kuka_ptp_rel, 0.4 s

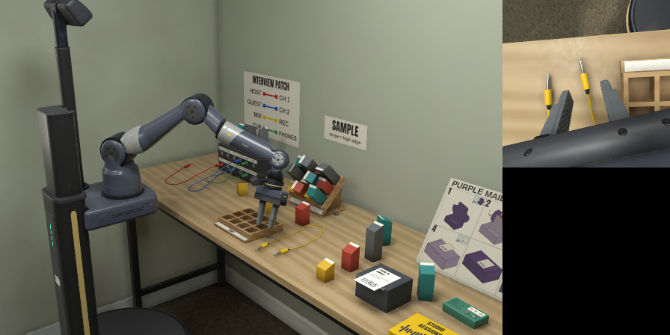R joints 54 66 47 -19 76 120, 346 -519 89, -33 -7 -94, -21 98 0, 40. Torso joints 533. Base. Camera -782 -1911 884, 58 75 -31, 79 -61 -1

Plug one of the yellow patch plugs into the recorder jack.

PTP_REL {A1 0.91, A2 2.13, A3 -2.33, A4 0.12, A5 0.26, A6 1.22}
